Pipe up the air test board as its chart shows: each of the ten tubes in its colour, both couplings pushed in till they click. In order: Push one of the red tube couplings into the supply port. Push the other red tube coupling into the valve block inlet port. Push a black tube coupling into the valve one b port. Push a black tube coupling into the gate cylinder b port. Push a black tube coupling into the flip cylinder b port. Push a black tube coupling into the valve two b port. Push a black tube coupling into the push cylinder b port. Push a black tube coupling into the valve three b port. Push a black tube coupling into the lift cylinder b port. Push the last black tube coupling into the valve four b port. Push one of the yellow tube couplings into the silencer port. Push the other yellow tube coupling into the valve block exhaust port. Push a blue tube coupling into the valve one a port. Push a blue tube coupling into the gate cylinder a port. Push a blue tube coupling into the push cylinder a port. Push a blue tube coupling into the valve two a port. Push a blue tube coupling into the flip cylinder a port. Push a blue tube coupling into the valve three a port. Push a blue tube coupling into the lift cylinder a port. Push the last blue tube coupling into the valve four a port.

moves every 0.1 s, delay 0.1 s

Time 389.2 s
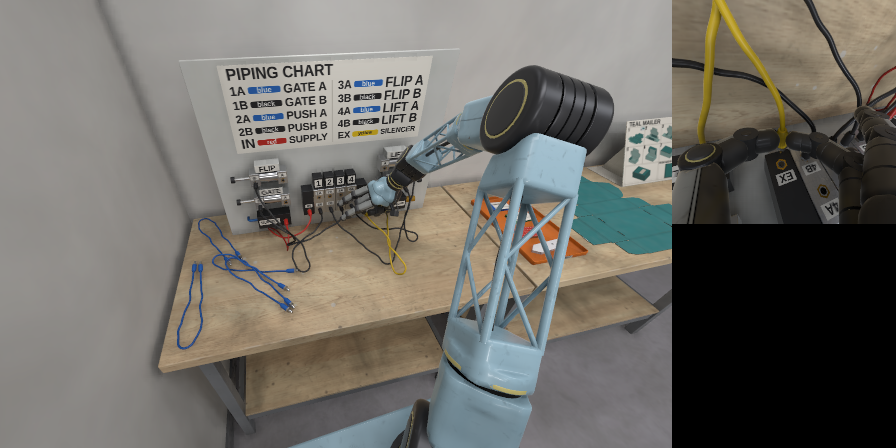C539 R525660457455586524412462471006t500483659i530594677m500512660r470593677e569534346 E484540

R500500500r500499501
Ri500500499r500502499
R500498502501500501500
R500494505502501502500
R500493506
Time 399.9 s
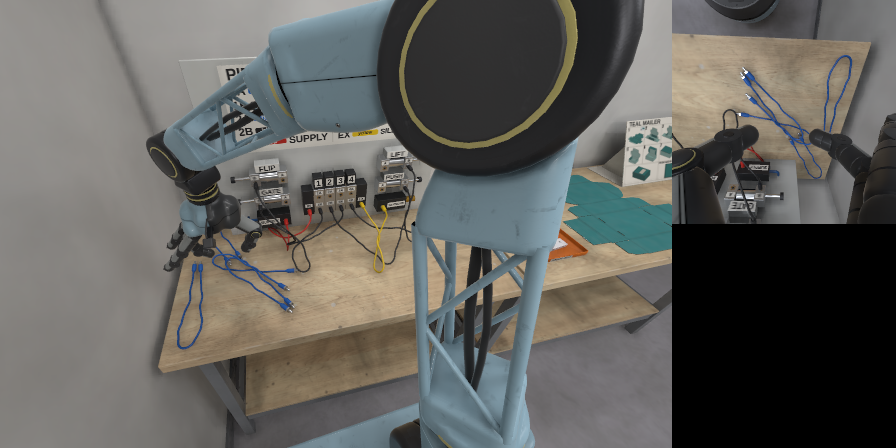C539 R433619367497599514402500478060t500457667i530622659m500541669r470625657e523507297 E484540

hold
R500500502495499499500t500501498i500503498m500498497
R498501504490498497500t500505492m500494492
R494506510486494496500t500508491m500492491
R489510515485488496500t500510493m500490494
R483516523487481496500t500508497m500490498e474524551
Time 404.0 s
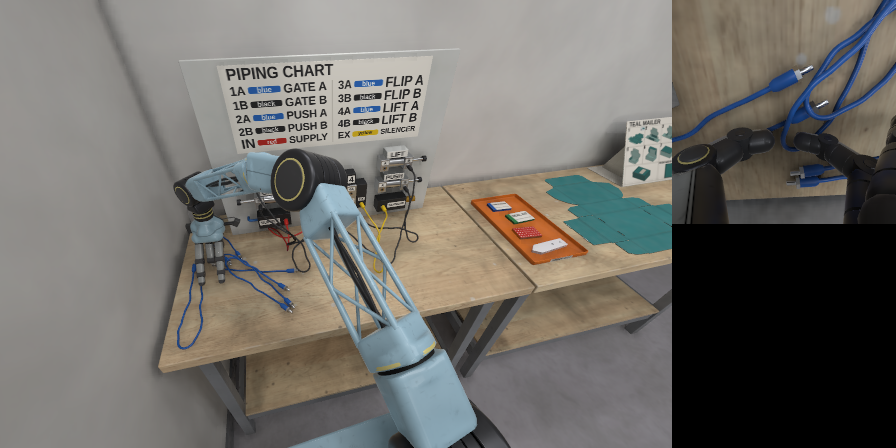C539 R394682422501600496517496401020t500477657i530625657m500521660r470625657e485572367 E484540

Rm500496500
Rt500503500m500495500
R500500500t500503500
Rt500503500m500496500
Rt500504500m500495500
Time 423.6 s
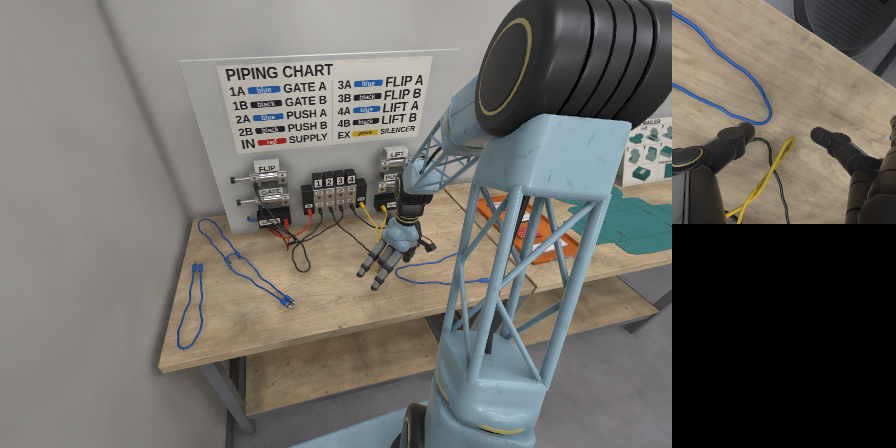C539 R542661398497600499420497440064t500454672i530625657m500542673r470625657e548512315 E484540

R462467483501508501500t500502497i500500501m500499496r500499500
R459471483502508501500t500505497i500499501m500496498
R457474482502509501500t500511496i500495504m500487497r500498502
R455477481502509501500t500498497i500501499m500504499r500502498
R454480481501509500500t500502499i500499501m500496497r500499501
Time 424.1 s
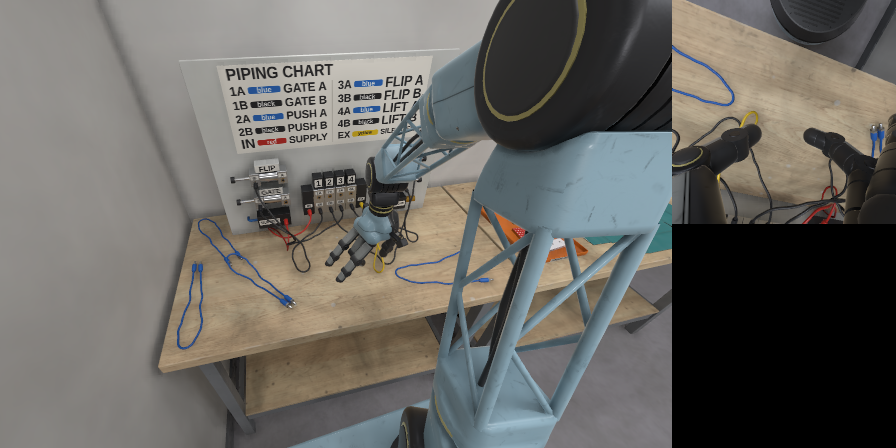C539 R519646388496600504411499454042t500464669i530621660m500529670r470624658e539506295 E484540

R454480481501509500500t500508497i500495504m500489494r500496503
R454479481502509501500t500497499i500502499m500505500r500503497
R456477481502509501500t500495498m500511501r500505496
R457476482502509501500r500505495
R462477485501508501500t500494500m500507500r500505496
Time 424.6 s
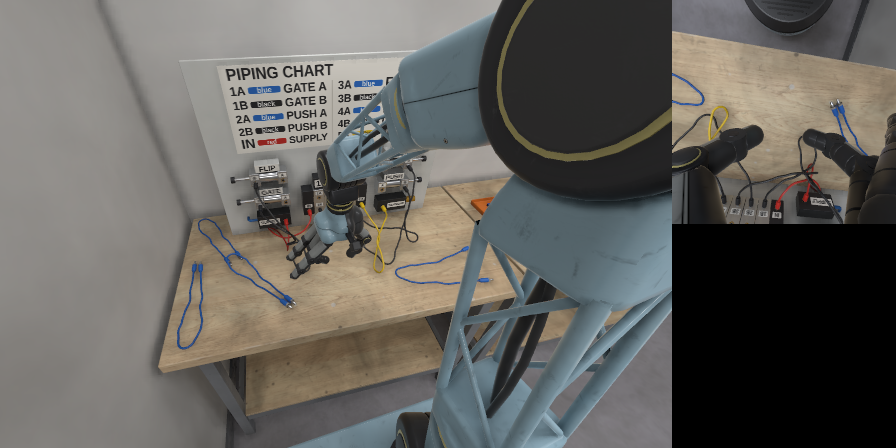C539 R494634377498600509404500471054t500461666i530624658m500538669r470621660e535503281 E484540

R468480487501506501500r500504496
R478486491501504500500r500503497
R486491495500503500500
R493496498
hold
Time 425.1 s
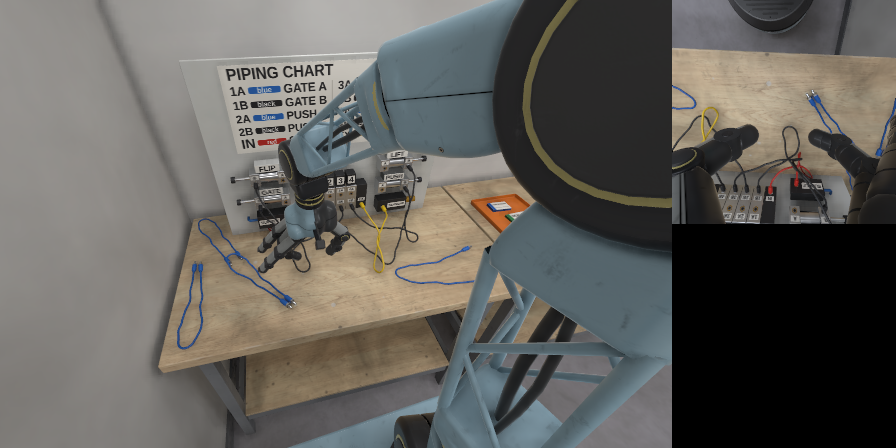C539 R483627373498599510402501479059t500457667i530624657m500540669r470624657e534503277 E484540

hold
hold
R493506502500500501500t500497505m500504505
R484512505500500502500t500495508m500507509
R475519508500500503500t500492507m500509508
R469524510500500504500t500494505
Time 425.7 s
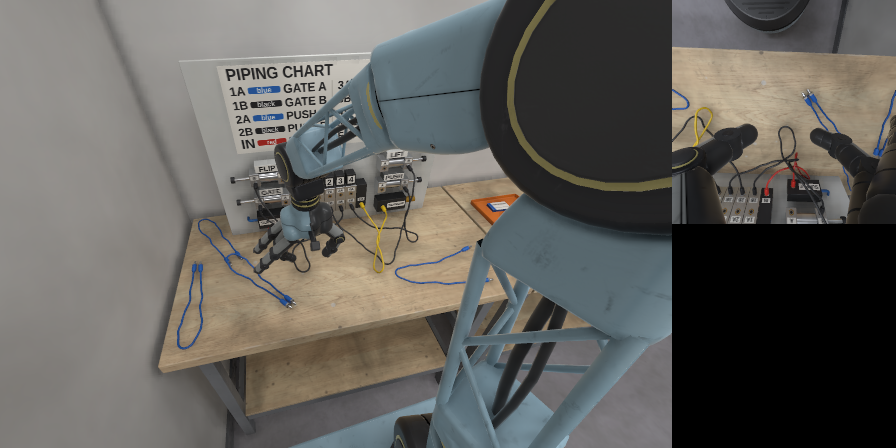C539 R478630374496599510402499479069t500453672i530624657m500546675r470624657e533504284 E484540

R466527510500500505500t500496502
R465527511500500505500t500498501
R465526510500500505500
R465527510501499505500
R465527511501499506500
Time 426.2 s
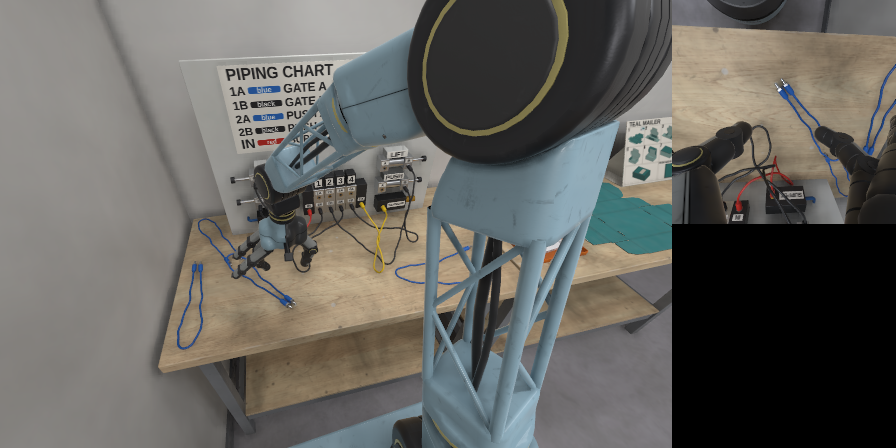C539 R460645380489599509403491479079t500447676i530624657m500550678r470624657e527509305 E484540

R465526510500500506500
R465526510500500505500
R465527511501500505500
R465527511501500505500
R466526511500500505500
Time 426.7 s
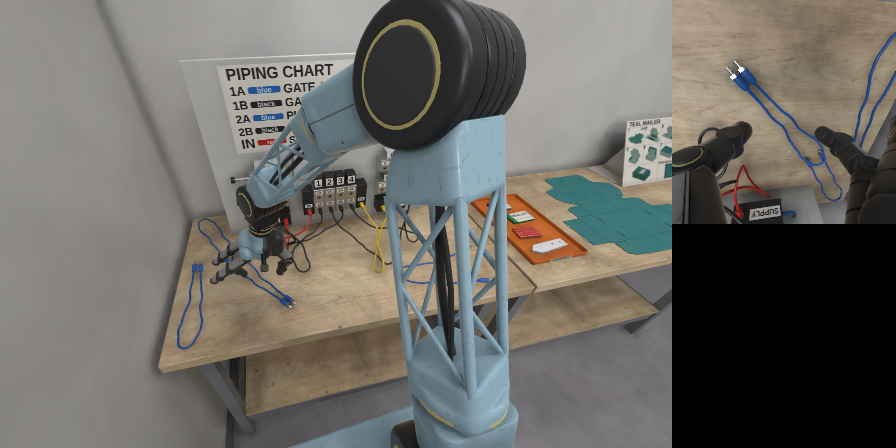C539 R440660386481598509404483479079t500447676i530624657m500550678r470624657e518517323 E484540

R471526509500500505500
R479526506501500504500
R490524503
R500521499
R510514493500500501500
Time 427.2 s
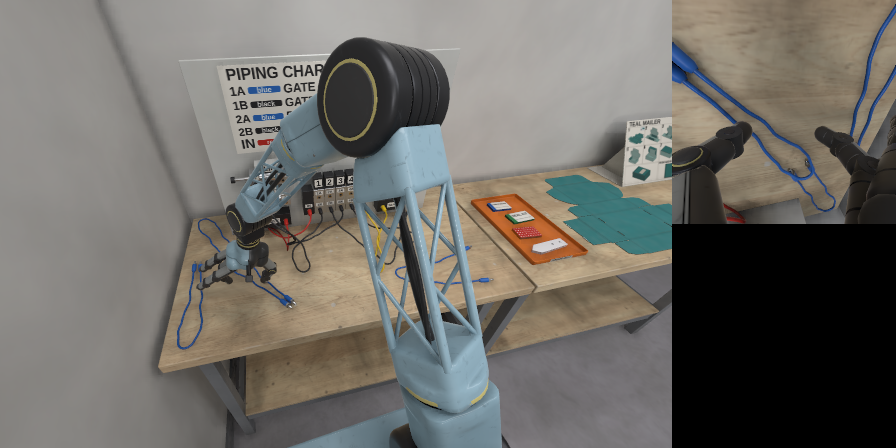C539 R429674389476597509405478479079t500447676i530624657m500550678r470624657e511525334 E484540

R518506488
R523502484
R524502482t500498500
R524502481
R522502480
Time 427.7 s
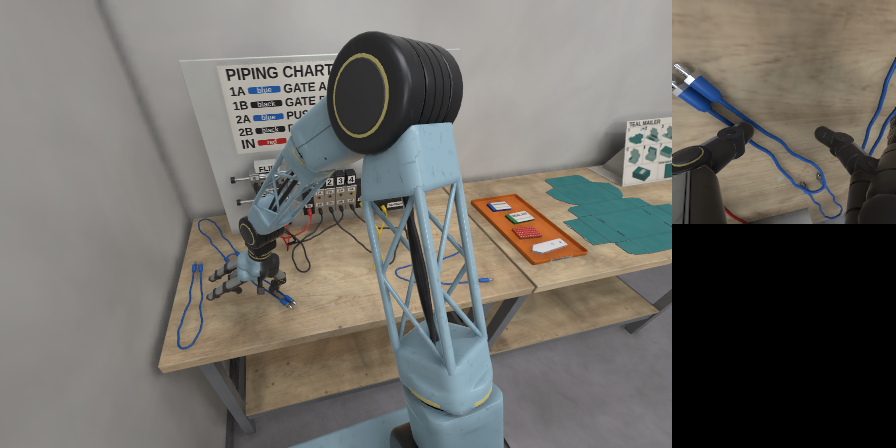C539 R439676382475596509405478478077t500450675i530624657m500550678r470624657e516521329 E484540

R514501480t500496501
R503501480t500495501
R490501481
R480502481
R475503481t500498500
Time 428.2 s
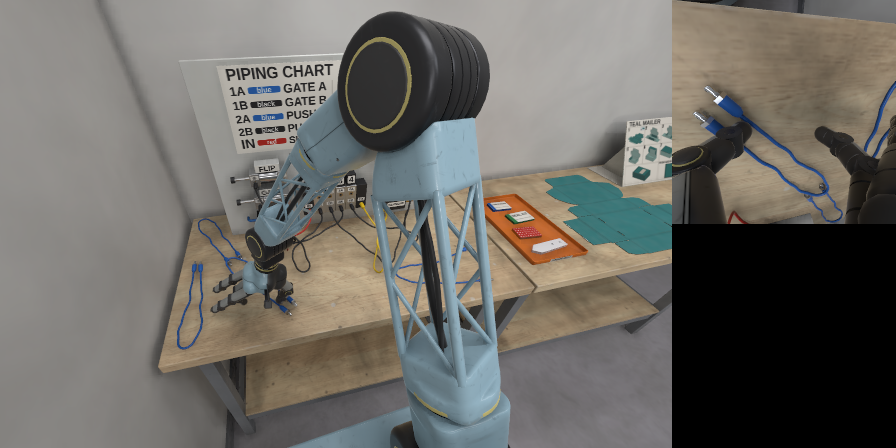C539 R441676372475596509405478478081t500445676i530624657m500550678r470624657e515518323 E484540

R476501482
R480495485t500502500
R486487490t500503500
R493482495t500503500
R498482498
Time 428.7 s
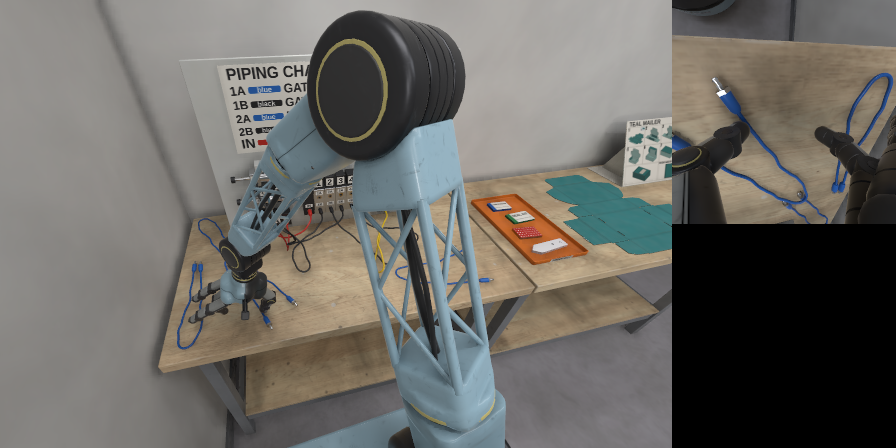C539 R431672364475596509405478479081t500445676i530624657m500550678r470624657e511516318 E484540

R499489500t500502500
hold
hold
hold
R503494500500504500500t500502500m500498500
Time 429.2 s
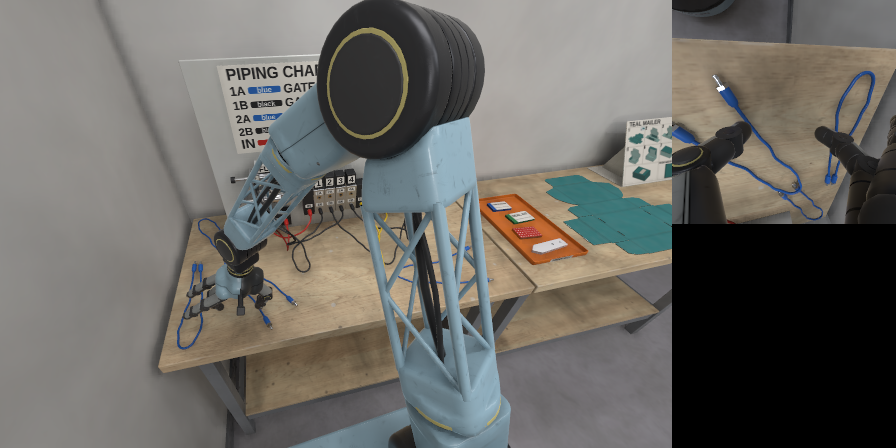C539 R431669364475596509405477479080t500447676i530624657m500550678r470624657e513515317 E484540

R505487501500510499500t500505499m500495498
R510477502500519499500t500508494m500491492
R513469504500526498500t500511489m500489488
R516470504500530497500t500511485m500490485
R516475505500533497500t500511486m500490489
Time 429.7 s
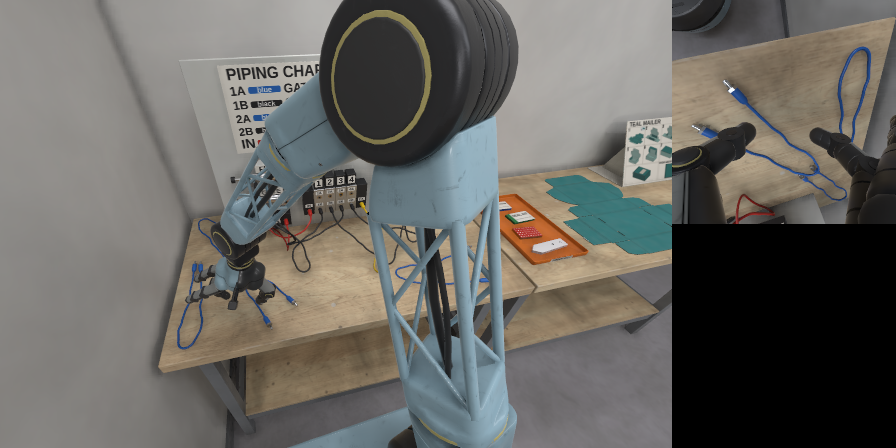C539 R436658365481597516403479510058t500457669i530624657m500539668r470624657e514510302 E484540

R516482506500534497500t500509491m500490494
R517489505499534497500m500490498
R518494506499534497500t500503499m500495500
R519497507499537497500t500503501m500495500
R520499507498540497500t500505502
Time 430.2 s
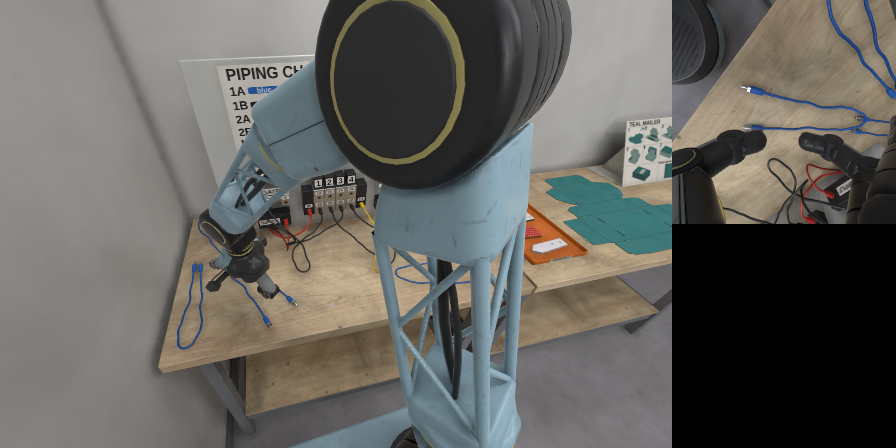C539 R445650368497598521428483568034t500468656i530624657m500526660r470624657e513508295 E484540

R521500507497542497500t500504500m500499499
R523501508497544498500t500507498i500497503m500493496r500497503
R524501509497546498500t500501500i500501500m500499500r500501500
R525501509496547499500t500501500i500499500m500497500r500500501
R523503509497545499500t500505498i500498502m500492497r500495504
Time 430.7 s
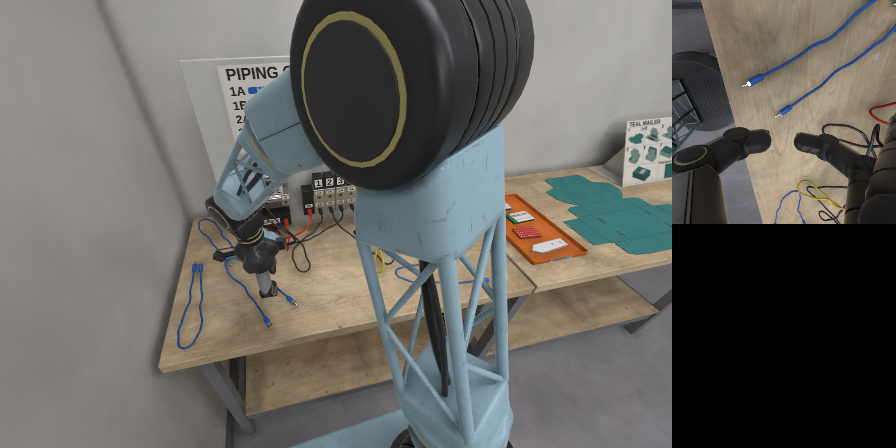C539 R458650372514599509503490599024t500474657i530624658m500521659r470624657e509510299 E484540

R522510508497540499500t500501500i500501499m500502501r500499500
R517517507497532499500t500500501i500505496r500502498
R512523505497522498500i500504496r500508493
R507524502498512498500t500499501r500508493
R503520501r500504496
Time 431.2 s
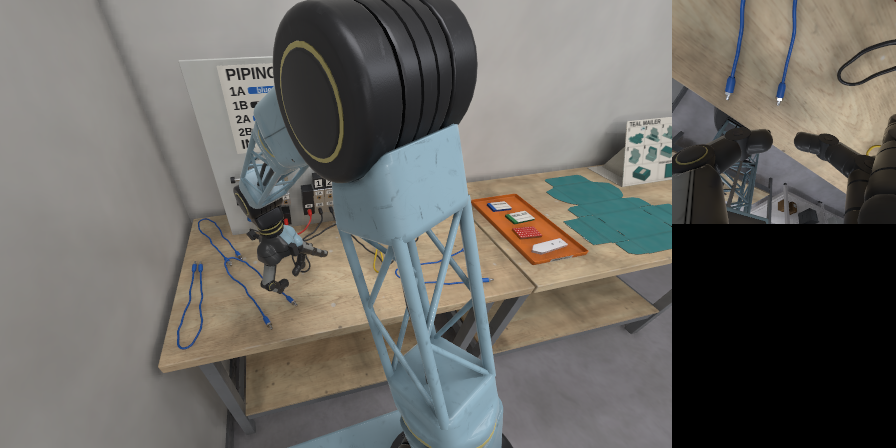C539 R467659376517598494560495580025t500475658i530624658m500523660r470623659e502515308 E484540

R501513500r500501499
R500506499
hold
hold
hold
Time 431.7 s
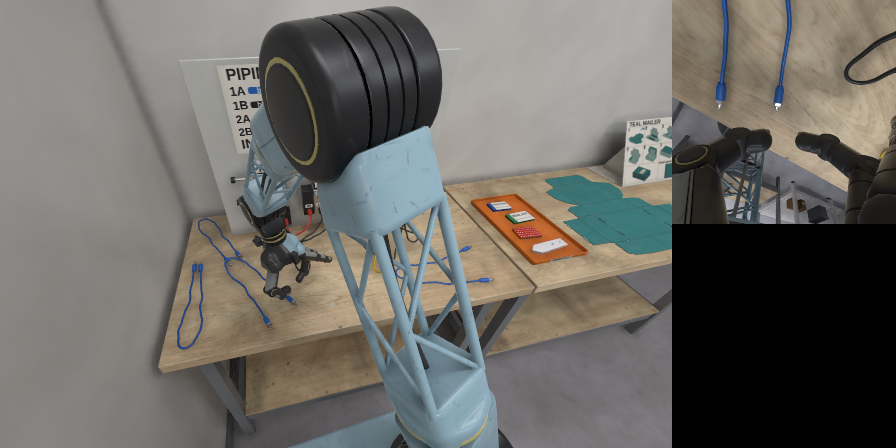C539 R468663376518598493561494579025t500474658i530625657m500523660r470625657e501516310 E484540

R497500497500502500500
R494500492500503500500
R490500485500505501500
R486499479500508501500
R481499472500510500500
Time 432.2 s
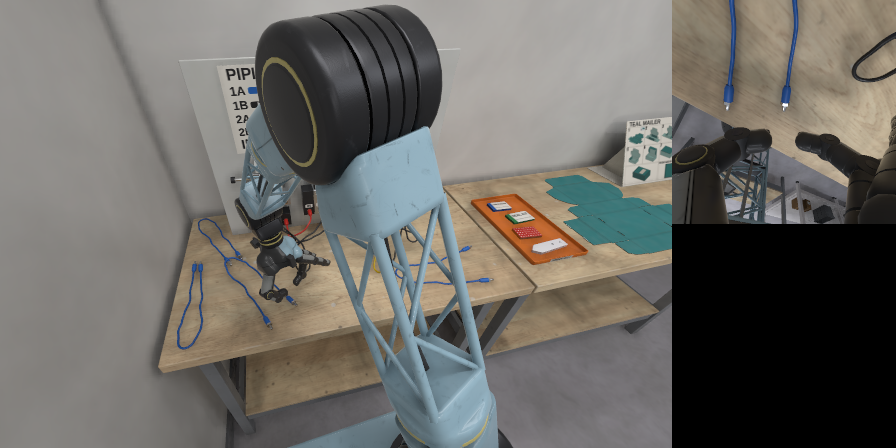C539 R464663371516598492566495575025t500474658i530625657m500523660r470625657e500515307 E484540

R478500467500511500500
R480500470500511500500
R483500476500509500500
R488500483500506501500
R493500489500504501500
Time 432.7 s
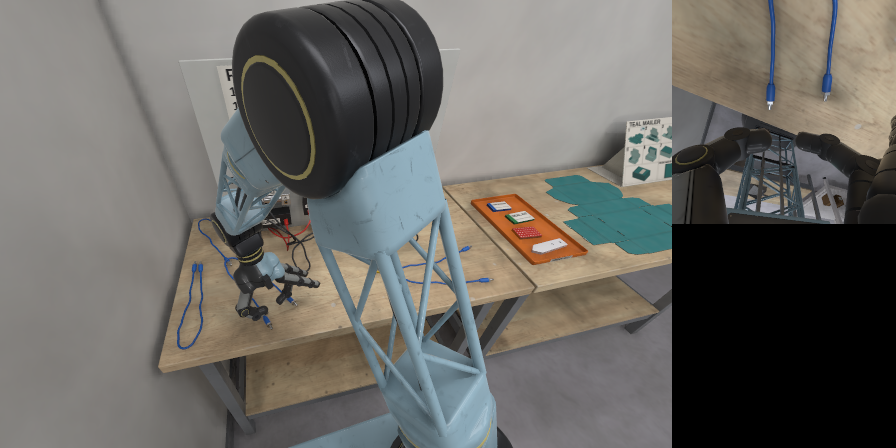C539 R454663356515598490579494562025t500474658i530625657m500523660r470625657e499514301 E484540

R497499495
R499500499499500500500
hold
hold
R498504503499500499500
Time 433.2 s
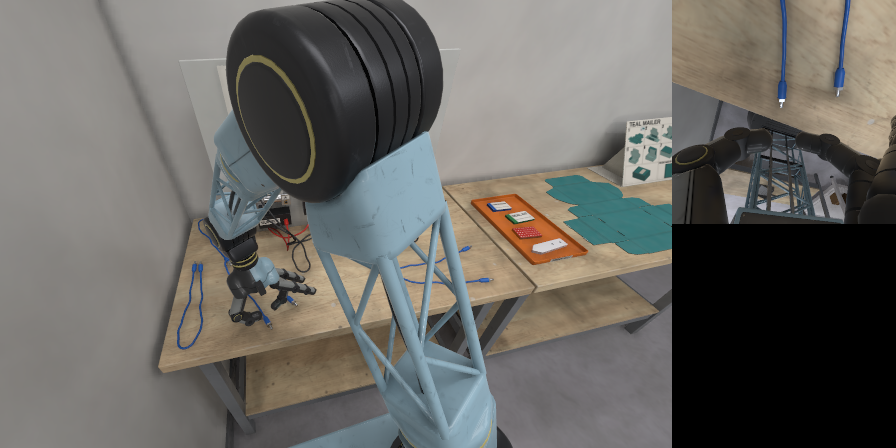C539 R453663354514598489580495560025t500474658i530625657m500523660r470625657e498514301 E484540

R495510507499500497500
R491517512498500496500
R488520514497500495500
R490517512497500495500
R493512509499500497500
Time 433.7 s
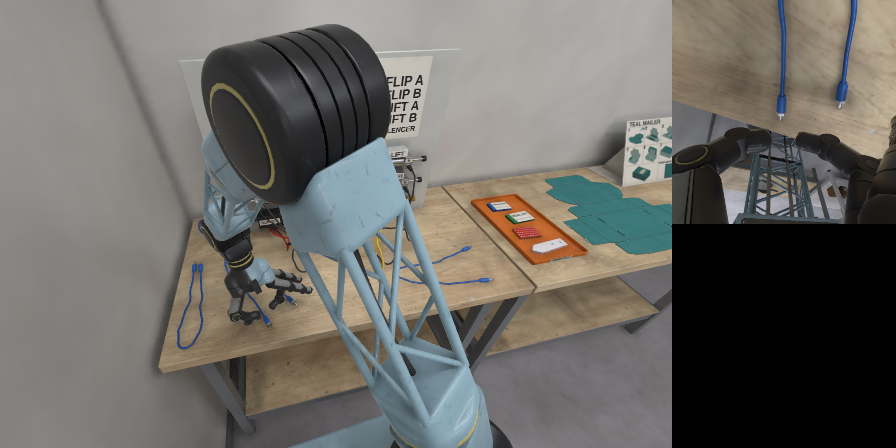C539 R449671359521597485580492560025t500474658i530625657m500523660r470625657e487522309 E484540

R497506504500500499500
hold
hold
hold
R500505500496501497500
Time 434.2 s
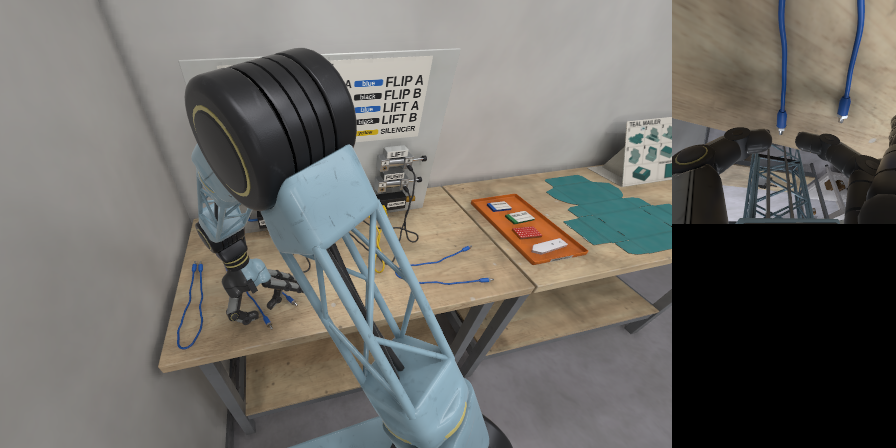C539 R447673361523596485579491560025t500474658i530625657m500523660r470625657e485523311 E484540

R500511501492501494500
R499517502490501493500
R500518501490501493500
R500514501494501495500
R500509500
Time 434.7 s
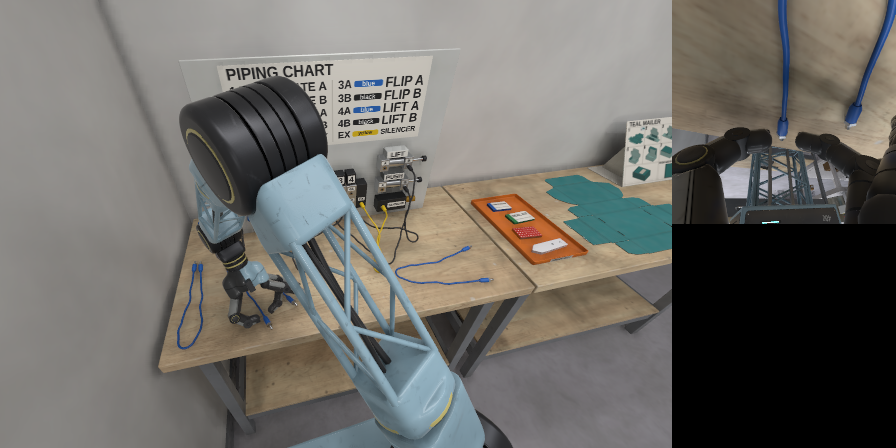C539 R447680361533590471579491560025t500474658i530625657m500523660r470625657e475534321 E484540

R500505499
R501504500
R500503500
hold
Rt500502500m500498500
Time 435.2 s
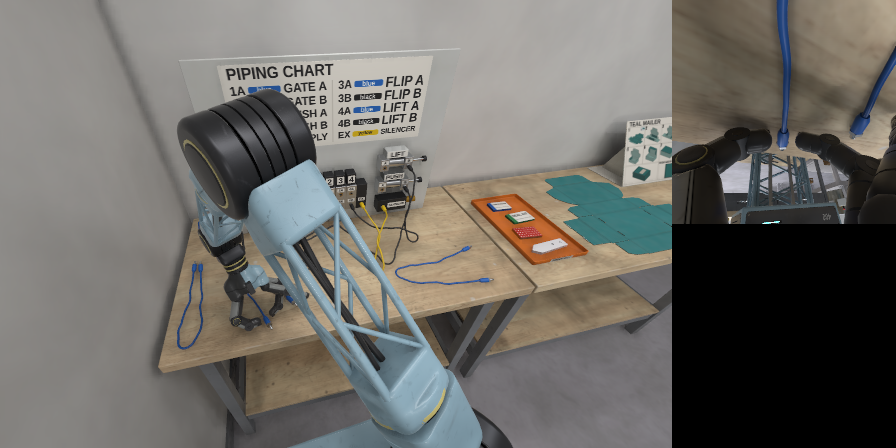C539 R447682361533590470580490560025t500474658i530625657m500523660r470625657e474535321 E484540

Rt500505500m500495500
R500501500t500505500
Rt500504500m500495500
Rt500503500m500495500
Rt500503500m500495500
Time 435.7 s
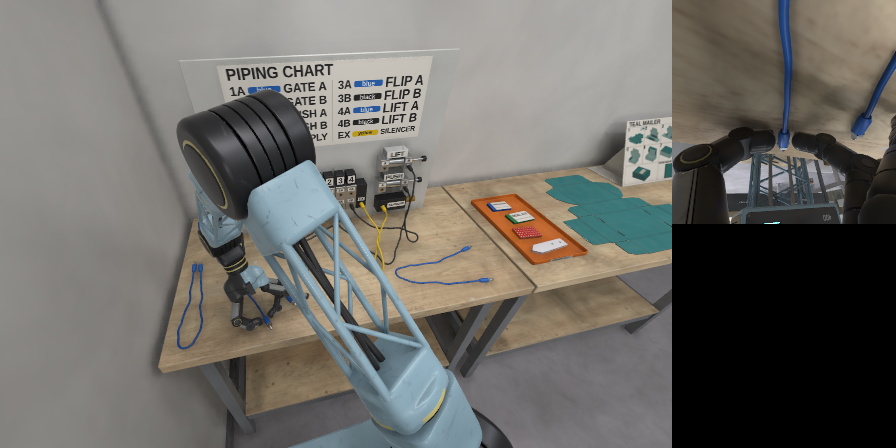C539 R447683361533590470580490560015t500479658i530625657m500518660r470625657e474535322 E484540

Rt500503500m500495500
Rt500504500m500495500
Rt500504500m500495500
Rt500500499m500499500
Rt500505496i500497503m500490494r500497502
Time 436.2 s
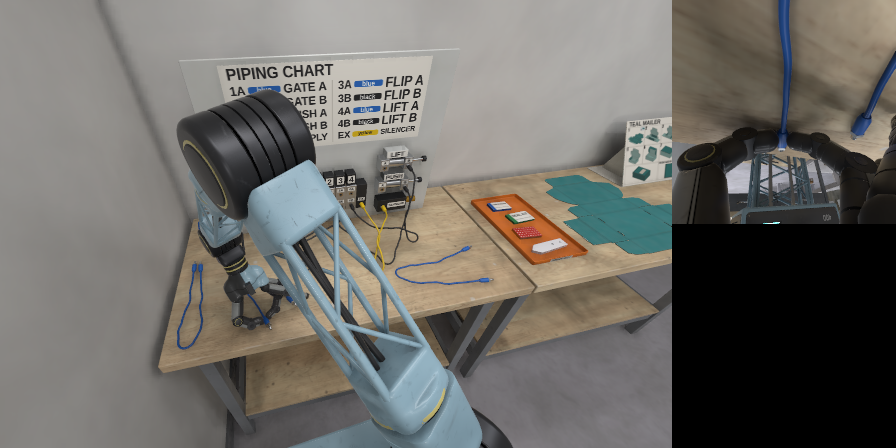C539 R447683361533590471580490560007t500482659i530625657m500513661r470625657e474535322 E484540

Rt500511492i500493506m500481487r500494505
Rt500516489i500493506m500474481r500493506
Rt500515491i500492506m500476484r500492506
R500501500t500513493i500492506m500479487r500492506
Rt500510495i500492506m500484491r500492506
